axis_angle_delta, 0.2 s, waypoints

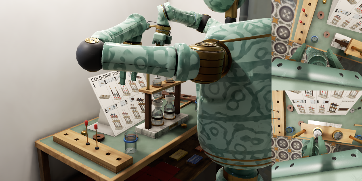R 434 -112 351, 17 5 -98, 26 -97 0, 11. L 419 136 306, 17 0 -99, 1 -100 1, 65. Base. Camera -215 984 564, 55 -79 -27, -82 -57 -2

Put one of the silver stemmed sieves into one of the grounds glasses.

right position: 0.1 0.0 -0.4; gripper: 0.0
left position: 0.0 0.0 0.0
base: 0.0 0.0 0.0
